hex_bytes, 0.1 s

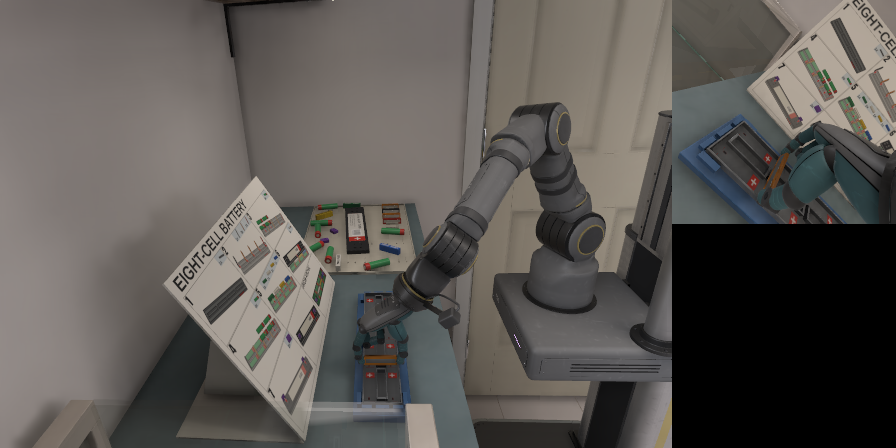R 43 486 549, 1 100 0, -100 1 8, 33, tips 13 8 104, 13 69 105, 5 37 53. Base. Camera 1389, -2 41 91, 100 6 0

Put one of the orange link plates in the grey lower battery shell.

807800816800800800C76800800800800800800800800800800800800
